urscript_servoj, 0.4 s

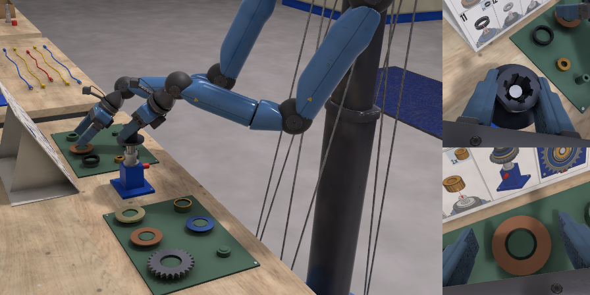R joints 33 15 72 21 -47 150, 606 -494 59, 69 -14 -71, -21 -98 0, 94. L joints -38 19 89 10 -64 166, 544 -194 178, 43 -55 -71, -78 -62 0, 42. Torso joints 801. Base. Camera 1062 1208 782, -46 -79 -40, -87 49 3
servoj([0.5844, 0.2667, 1.2614, 0.3621, -0.8223, 2.6188]) # right
rq_move(1) # right
servoj([-0.6648, 0.3280, 1.5485, 0.1833, -1.1223, 2.8897]) # left
rq_move(142) # left
set_torso([0.801])
set_base([0.000, 0.000, 0.0000])

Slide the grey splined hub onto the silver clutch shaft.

servoj([0.5856, 0.2805, 1.1613, 0.3951, -0.7405, 2.5715]) # right
servoj([-0.6654, 0.3117, 1.4723, 0.1929, -1.0290, 2.8706]) # left
rq_move(169) # left
set_base([0.000, 0.000, 0.0002])
